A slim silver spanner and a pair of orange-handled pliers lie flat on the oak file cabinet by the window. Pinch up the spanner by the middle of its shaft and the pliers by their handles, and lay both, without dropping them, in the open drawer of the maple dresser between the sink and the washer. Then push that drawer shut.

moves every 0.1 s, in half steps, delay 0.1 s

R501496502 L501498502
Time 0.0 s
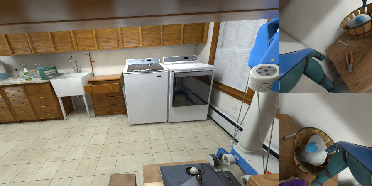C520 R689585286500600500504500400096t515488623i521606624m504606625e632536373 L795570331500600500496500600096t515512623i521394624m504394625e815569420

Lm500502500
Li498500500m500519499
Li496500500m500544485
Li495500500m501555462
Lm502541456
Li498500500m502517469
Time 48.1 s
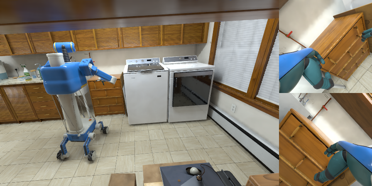C520 R341627730498591542494458591072t515503624i521590626m504591626e403590629 L283592729500600500490500401020t516478606i517428608m506457574e217591677

done
